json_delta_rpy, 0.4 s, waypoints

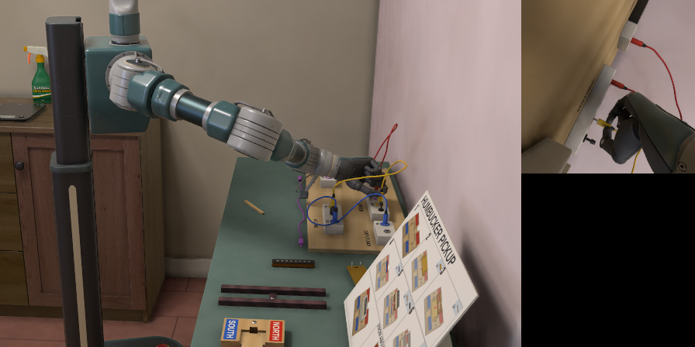R 663 -257 67, 56 -76 -32, 80 60 -3, 0, tips 18 35 106, 19 54 108, 7 45 63, -10 43 55, -22 42 51. Base. Camera 1 -1805 713, 20 92 -34, 98 -21 2

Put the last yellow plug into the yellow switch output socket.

{"arm": {"position": {"x": -2.4, "y": 1.0, "z": -10.3}, "rotation": {"roll": 2.6, "pitch": 1.9, "yaw": 0.0}, "thumb": {"thumb_x": 1.3, "thumb_y": 15.0, "thumb_z": -8.0}, "index": {"index_x": 3.5, "index_y": -15.9, "index_z": -12.0}, "middle": {"middle_x": 0.0, "middle_y": 0.0, "middle_z": 0.1}, "ring": {"ring_x": -0.9, "ring_y": -0.2, "ring_z": -0.1}, "little": {"little_x": 0.4, "little_y": 0.0, "little_z": 0.3}}, "base": {"forward": 0.0, "left": 0.1, "turn_left": 0.0}}
